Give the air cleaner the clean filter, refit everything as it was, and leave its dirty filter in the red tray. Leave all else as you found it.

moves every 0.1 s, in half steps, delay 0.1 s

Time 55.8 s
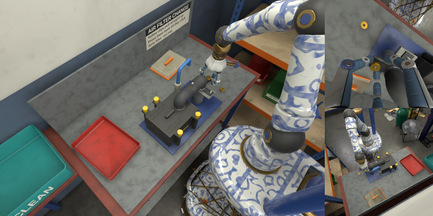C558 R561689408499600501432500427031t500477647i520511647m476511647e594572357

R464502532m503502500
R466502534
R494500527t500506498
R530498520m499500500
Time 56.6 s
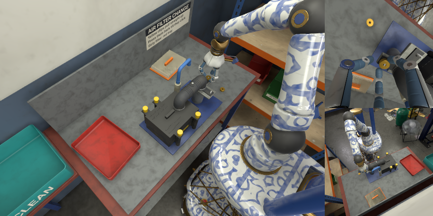C558 R563689416499600501431500427031t500477646i520515647m480512647e596574360

R490498452i500496499
R483500454i501499500m505502499
R475500480m510502498
R468500514m509501498
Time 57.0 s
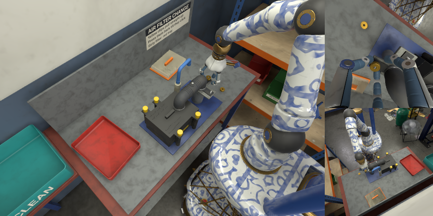C558 R561688408499600501432500427032t500477646i520511646m476511647e594572357

R466500534m503501500
R466500537t500504499
R494502527t500506498
R529500519t500503499m499500500
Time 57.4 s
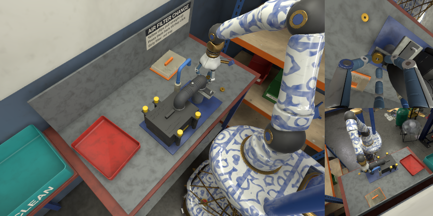C558 R555688414499600501432500427030t500476647i520512646m481512647e592575362

R546498515t500501500i500499500
R548498510t500499501i500495500
R529500489i497492498
R504500466i497494499
